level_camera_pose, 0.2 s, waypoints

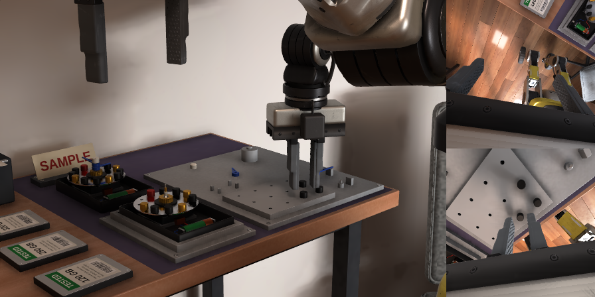R 123 371 1075, 0 100 0, 98 0 18, 22. L -85 124 733, 0 100 0, 57 0 82, 110. Base. Camera 1266, 0 28 96, 100 1 0
R531593519500600500598500518022 L479531433500600500557500582110 B500500500

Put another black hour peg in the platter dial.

hold
